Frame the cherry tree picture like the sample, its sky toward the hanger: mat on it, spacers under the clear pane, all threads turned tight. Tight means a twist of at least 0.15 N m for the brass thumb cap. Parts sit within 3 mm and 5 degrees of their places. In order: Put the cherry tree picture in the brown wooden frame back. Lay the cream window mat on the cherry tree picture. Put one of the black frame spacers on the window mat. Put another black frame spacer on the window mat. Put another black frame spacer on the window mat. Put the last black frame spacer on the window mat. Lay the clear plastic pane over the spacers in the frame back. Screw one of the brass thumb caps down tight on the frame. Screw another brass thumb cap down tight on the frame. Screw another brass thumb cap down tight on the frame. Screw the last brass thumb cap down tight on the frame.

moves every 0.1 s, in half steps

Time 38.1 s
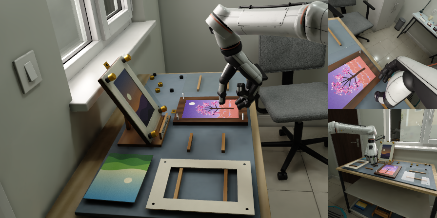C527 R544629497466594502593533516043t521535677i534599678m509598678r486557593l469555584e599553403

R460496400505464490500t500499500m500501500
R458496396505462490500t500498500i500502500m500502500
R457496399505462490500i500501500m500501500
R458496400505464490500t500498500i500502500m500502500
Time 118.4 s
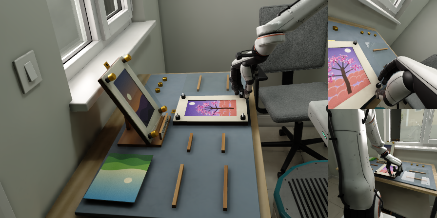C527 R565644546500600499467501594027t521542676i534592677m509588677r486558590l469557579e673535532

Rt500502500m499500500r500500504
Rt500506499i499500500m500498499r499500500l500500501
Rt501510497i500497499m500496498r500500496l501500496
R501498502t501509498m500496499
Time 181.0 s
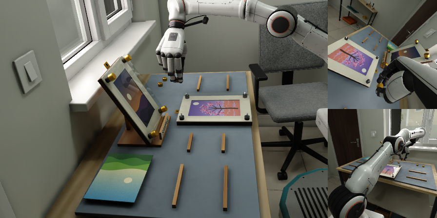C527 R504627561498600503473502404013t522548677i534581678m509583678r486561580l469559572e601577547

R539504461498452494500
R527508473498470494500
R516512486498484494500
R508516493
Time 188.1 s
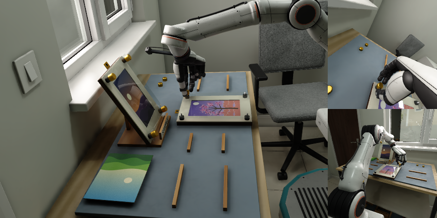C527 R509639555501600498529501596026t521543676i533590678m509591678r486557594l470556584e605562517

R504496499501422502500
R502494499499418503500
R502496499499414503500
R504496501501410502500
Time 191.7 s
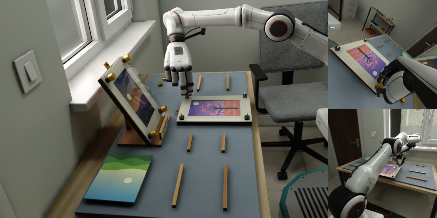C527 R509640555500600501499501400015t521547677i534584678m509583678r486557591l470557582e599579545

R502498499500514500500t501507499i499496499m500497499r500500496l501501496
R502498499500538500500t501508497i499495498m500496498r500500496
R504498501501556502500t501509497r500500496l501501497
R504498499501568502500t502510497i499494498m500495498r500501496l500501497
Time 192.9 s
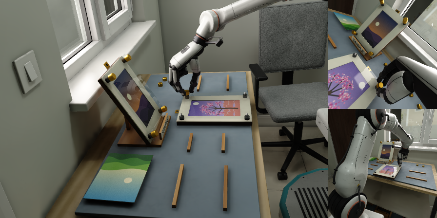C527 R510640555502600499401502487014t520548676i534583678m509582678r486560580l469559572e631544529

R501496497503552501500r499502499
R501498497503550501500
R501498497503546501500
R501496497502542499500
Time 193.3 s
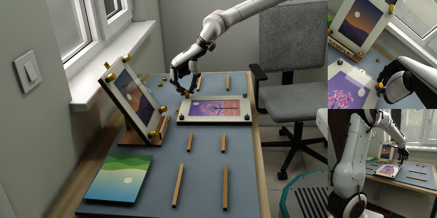C527 R510640555502600499403502523013t520548676i534583678m508582677r485561579l469559572e636542524

R501496497502542499500
R501498497502544499500
R501498497502546499500
R501498497502550499500
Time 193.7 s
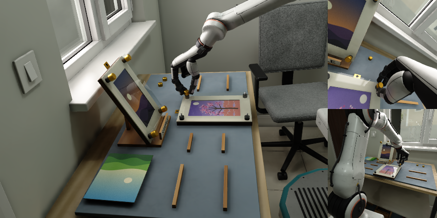C527 R510640555502600498416503554013t520548676i534583678m508582677r485561579l469559572e635541522

R501498497502556499500
R501496497502564499500
R501498497502576499500
R499498498502586499500
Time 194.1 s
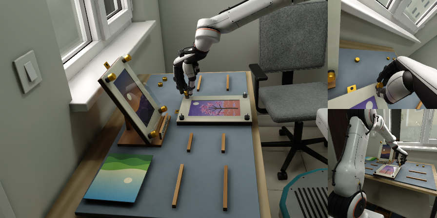C527 R510640555500600497454502589013t520548676i534583678m508582677r485561579l469559572e630544519

R499496498501590497500
R499498498501590497500
R499498498501588497500
R499498498501584497500
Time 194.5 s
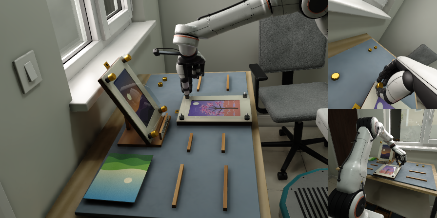C527 R510640555499600498519502598013t520548676i534583678m508582677r485561579l469559572e613554517

R499498498499578498500
R500498500499568498500t504511497i498493498
R500498500499558498500
R500498500499554498500
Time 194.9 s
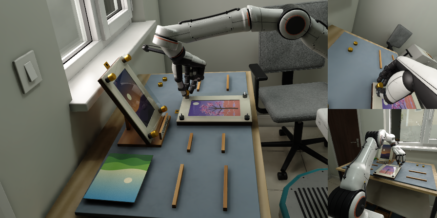C527 R509639555499600499563501577014t521548676i534583678m508582678r485561579l469559572e598570518

R500498500497536499500
hold
hold
R502498499500500500500
hold
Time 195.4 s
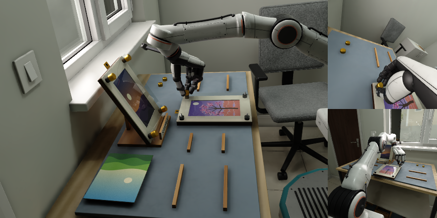C527 R509640555499600499572502570013t521548676i534583678m508582677r485561579l469559572e593577520

hold
Rt502509498i499493498m500496498
Rt501504499i499497499m500498499
Rt500499500i500501500m500501500
Rt500499500
Rt500498500i500502500m500502500
R503498501t500498500i500502500m500502500
Rt500496500i500504500m500504500
Rt500498500
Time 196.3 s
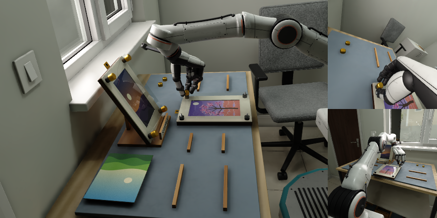C527 R509639555499600499572502570021t520544676i534587678m508586678r485561579l469559572e593577520

Ri500503500m500504500r500498503l501498503
Rt501500500r501496505l500499505
Rr501497510l500497508
R503496501500482500500
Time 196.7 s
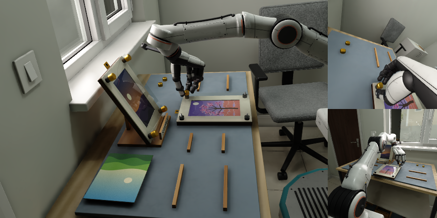C527 R509640555499600499572502570025t521543676i534590678m508589678r486558585l468557577e593577520

R503496501500458500500r500499505l501500504
R504494499500446500500r500500503l501500502
R502494499501436502500r500500503l501500502
R502496499501428502500r500500503l500500502
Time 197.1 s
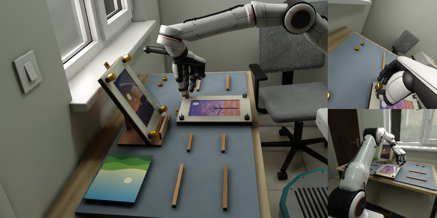C527 R509639555500600498540502592025t521543676i534590678m508590678r486557591l469556582e604563518

R503496497501422502500l501500502
R503496497501420502500l501499502
R502496499501416504500
R503496501499412504500
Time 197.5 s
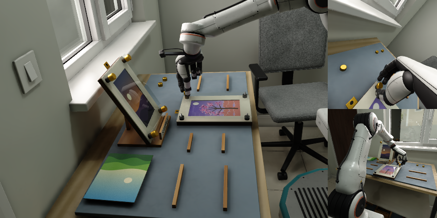C527 R509639555502600499480502598025t521543676i534590678m508590678r486557593l470556584e620549517

R504496501499410503500
R504496501499418503500
R503496501499428504500
R503496501499438504500
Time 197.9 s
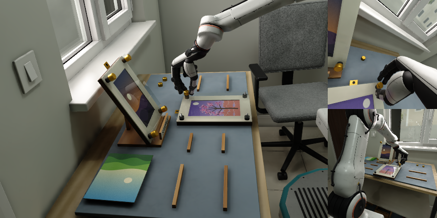C527 R510639555503600499427503568025t521543676i534590678m508590678r486557593l470555585e633542520

R503498501499446503500
R503498503499452503500
R503496503499454503500
R503496503499454503500
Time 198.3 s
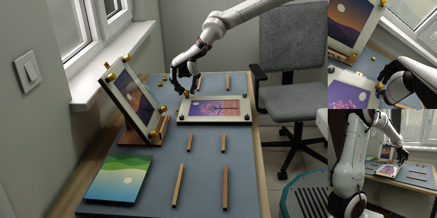C527 R510639555503600500406503535025t521543676i534590678m508590678r486557593l470555585e636541522

R503498501499456503500
R503498501498456501500
R501496502498454501500
R501498502499452503500
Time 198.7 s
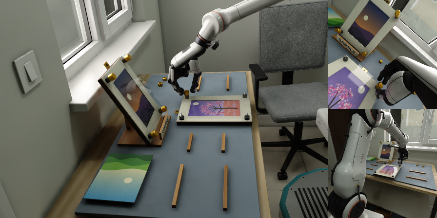C527 R510639555503600501400503502025t521543676i534590678m508590678r486557593l470555585e634542526

R501498502498450501500
R503498501498444501500
R502498499498438501500
R503500501498430501500
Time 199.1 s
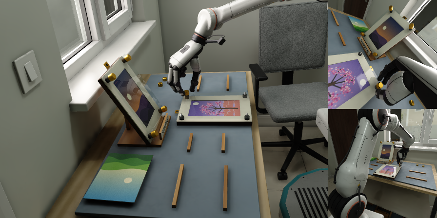C527 R510639555501600502408502461025t521543676i534590678m508590678r486557593l470555585e629546531

R500500500497424499500
R501500502497418499500
R501498502497418499500
R503500501497420497500
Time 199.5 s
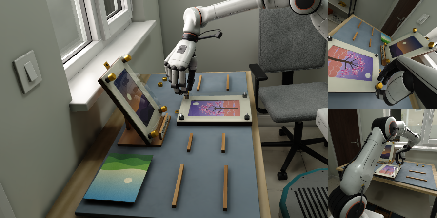C527 R509639555500600503447502415025t521543676i534590678m508590678r486557593l470555585e615558540

R502502499499426496500
R502504499499432496500
R501504497499444496500t500503500i500495499m501497500
R501504497499470496500t500504500i500494500m501496500
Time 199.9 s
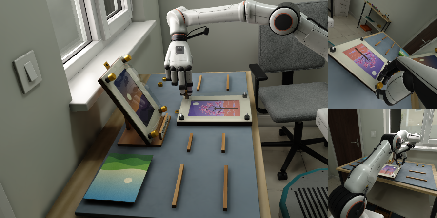C527 R509639556499600502495502400024t521544676i534589678m509589678r486557593l470555585e601575545

Rm500495500
Rt500504500i500495500m500495500
Ri500494500m500495500
Rt500501500i499498500m500499500
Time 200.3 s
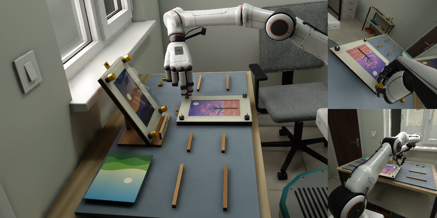C527 R509639555500600502498502400016t521547677i534583679m509584678r486557593l470555585e599578545

Rt501505498i499497498m500498498r499500499l500500498
R503500501500498500500t501510497i498496498m499496498r500500496l500500496
R502500499500506500500t501512497i499494498m499495498l501501496
R502498499500530500500r500500496l501501496
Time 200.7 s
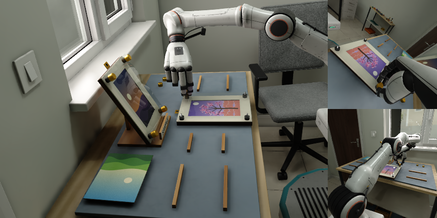C527 R509640555500600502497502400014t521548676i534583678m508583678r486557590l470556581e599578545

R502498499500552500500t501511497m500495498r500500496l501501496
R502498499501566502500r500500496
R502498499501574504500t502511497r500501496l500501497
R503498501501580504500r500501496l500501497
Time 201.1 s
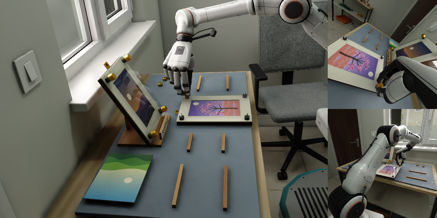C527 R509640555502600502452502412013t521548676i534582678m509583678r486557585l470557577e612561541

R503498501501582504500
R504498499501584504500i498494498r499501496l500501497
R504498499501578504500
R502498499501570504500
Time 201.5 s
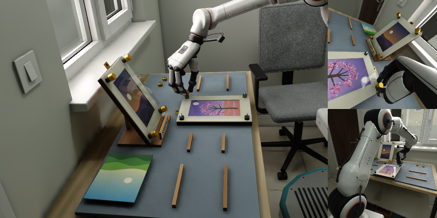C527 R510640555503600500411503455014t521548676i534583678m509583678r486558581l469559573e626548533

R502498499503564503500r500502499l500501499
R502498499503558503500
R502498499503552501500
R502498499503548501500r499502499
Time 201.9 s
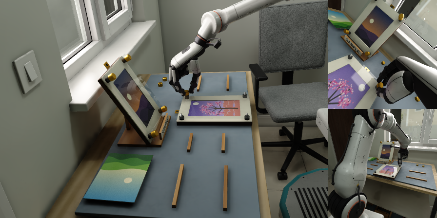C527 R510640555502600499400502499014t521548676i534583678m509583678r486560580l469560573e634543527

R502498499502546499500
R502498499502544499500
R502498499502542499500
R502498499502544499500
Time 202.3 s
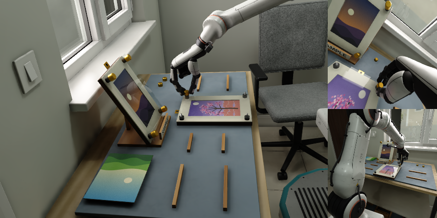C527 R510640555502600499405502532014t521548676i534583678m509583678r485561579l469560572e636541523

R502498499500546500500
R502498499500548500500
R502498499502554499500
R502498499502562499500
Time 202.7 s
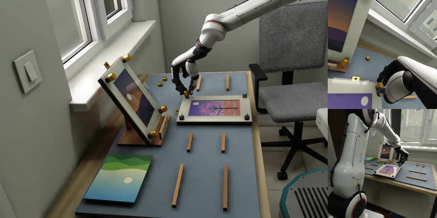C527 R510640555501600498423502564014t521548676i534583678m509583678r485561579l469560572e634542520

R502498499502572499500
R502498499501584497500
R502498499501590497500
R502498499501590497500
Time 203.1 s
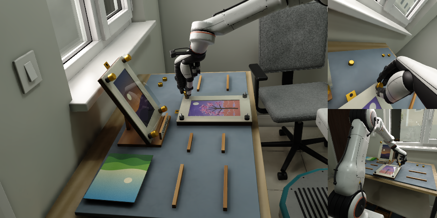C527 R509640555499600498473502596014t521548676i534583678m509583677r485561579l469560572e623547517

R502498499499588498500
R502500499499584496500
R500500500499580496500
R500498500497572497500
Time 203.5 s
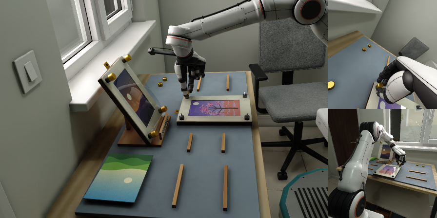C527 R509640555498600499535501594014t521548676i533583678m509583678r485561579l469560572e606560517

R502498499497564499500
R502498499497558499500
R502500499497542499500
R502500499497518499500
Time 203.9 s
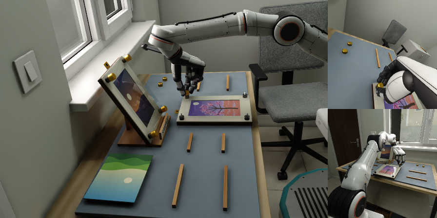C527 R509640555498600500571501571014t521548676i533583678m509583678r485561579l469560572e594576520

hold
hold
R502498499497500499500
Rt501510497i499494498
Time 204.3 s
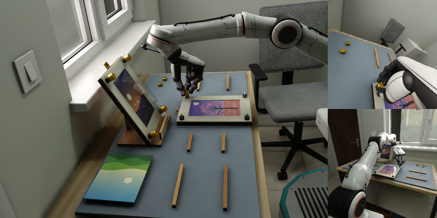C527 R509640555499600499572501570014t521548676i533583678m509583678r485561579l469560572e593578520

Rt500505499i500497499m500498499
Rt500499500i500501500m500501500
hold
Rt500498500i499502500m500502500
R504500499t500498500i500502500m500502500
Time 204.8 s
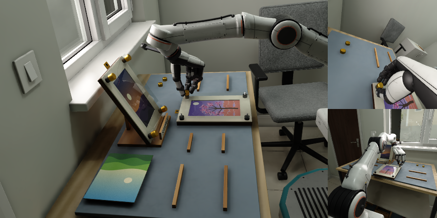C527 R509639555499600499572501570018t521546676i533585678m509586678r485561579l469560572e593578520

Rt500497500i500503500m500503500
Rt500497500i500506500m500504500r500499502l500500503
Rt501498500i500504500r500497509l501497507
Rr500498506l502495507
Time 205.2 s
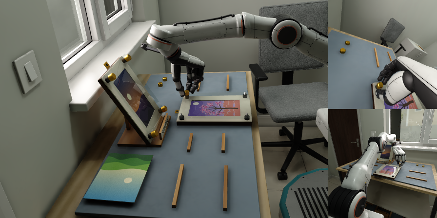C527 R509640555499600499572501570026t521543676i534590678m509590678r486558585l469558577e593577520

Rl501497507
R503496501500486500500r501498505l500501504
R503496501500462500500l500501504
R502494499501448502500
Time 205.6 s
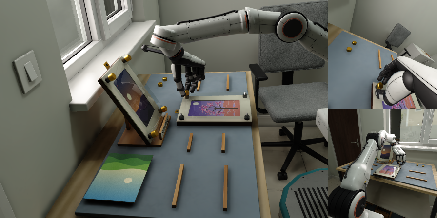C527 R509640555500600498558501582026t521543676i534590678m509590678r486556591l469556583e596572519

R502494499501438502500r500500503
R502496499501430502500l501499501
R504496499501424502500r499501502
R504496499501420502500
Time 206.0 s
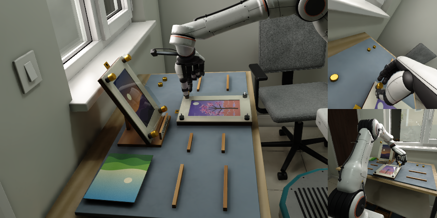C527 R509639555501600498508502600026t521543676i534590678m509590678r486557593l470555585e611556517

R504496499501416502500
R502496499499412503500
R503496501499410503500
R504496501499414504500
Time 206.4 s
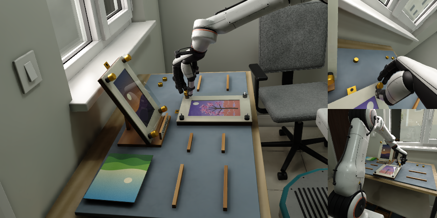C527 R509640555503600498444503583026t521543676i534590678m509590678r486557594l470555585e627545518

R504496501499426504500
R503496501499436504500
R503496501499444503500
R503496503499450503500
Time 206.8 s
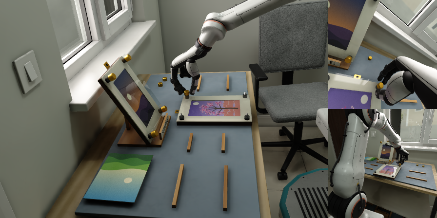C527 R510639555503600499413503549026t521543676i534590678m509590678r486557594l470555585e635541521

R503496503499454503500
R503498503499456503500
R503498501499456503500
R501498504499454503500
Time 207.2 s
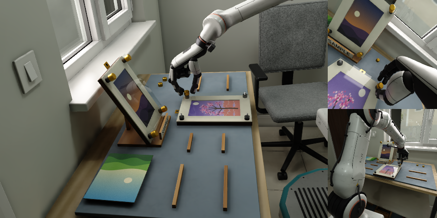C527 R510639555502600501401502517026t521543676i534590678m509590678r486557594l470555585e636541524

R501496502498454501500
R501496502498454501500
R503498501498452501500
R503498501498444501500
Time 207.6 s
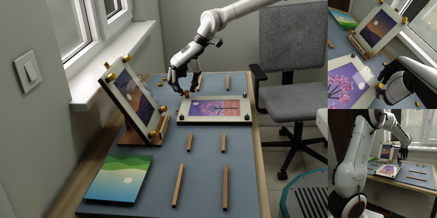C527 R510639555502600501402502481026t521543676i534590678m509590678r486557594l470555585e633543528

R502500499498438501500
R501500502498432501500
R501498502497424499500
R503498501497418499500
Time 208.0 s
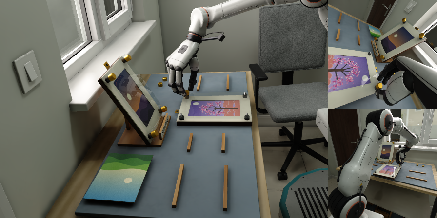C527 R509639555501600503426502433026t521543676i534590678m509590678r486557594l470555585e623550535

R502500499497418499500
R502500499497418499500
R503502501499424496500
R503504501499430496500
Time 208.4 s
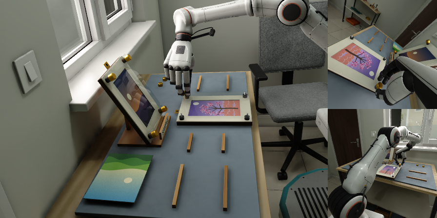C527 R509639556499600503476502403026t521543676i534590678m509590678r486557594l470555585e608565543

R502504499499440496500t500502500i500496500m500497500
R501502497499464496500t500504500i500494500m500495500
R501500497499488496500t500504500i500494500m500495500
Rt500504500i500493499m500495500
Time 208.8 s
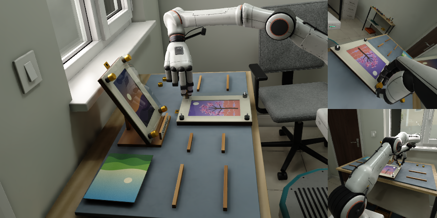C527 R509639556499600502499502400018t521546677i534585679m509585678r486557594l470555585e599578545

Rt500499500i500496499m500495500
Ri500499499m500495500
R502500499t500503499i499497499m500499499
Rt501509498i499495499m500499498r500500498l500500498
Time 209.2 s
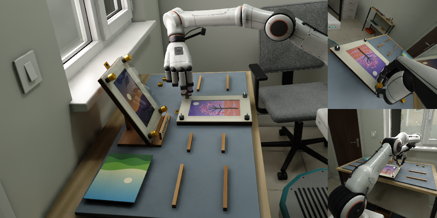C527 R509640555500600501498501400016t521546676i534583678m509582678r486557594l470555585e599579545

Rt501512497i499493498m500496497r500500496l501500496
Rt501509498i499495498m500496498r500500496l501501496
R502498499500504500500i499495498r500500496l501501496
R502498499500526500500m500497499r500500496l501501496
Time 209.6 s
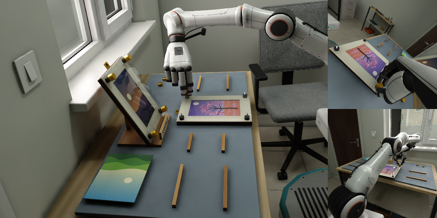C527 R509640555501600501495501400014t521547676i534583678m509582677r486557588l470556580e599578545

R504498501500548500500r500501496
R504498501501562502500t501509498i499494499r500501496l500501497
R502498499501572502500t502510497m500495498r500501496l500501497
R502498499501578502500t503511497i498493498r500501496l500501497
